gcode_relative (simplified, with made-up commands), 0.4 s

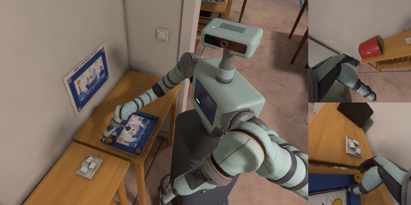R 510 -199 49, 0 0 -100, 99 17 0, 49, tips 12 9 104, 18 70 105, 3 70 105. L 378 415 575, 0 0 -100, -100 0 0, 81, tips 13 10 103, 18 -89 104, 3 -90 105. Base. Camera 511 601 1092, -23 -68 -70, -95 31 0

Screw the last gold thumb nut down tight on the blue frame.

T1 G91 G1 X0.2 Y-1.1 Z-0.3 A0.0 B0.1 C12.5 S50.0
T2 G91 G1 X-0.1 Y0.4 Z-0.1
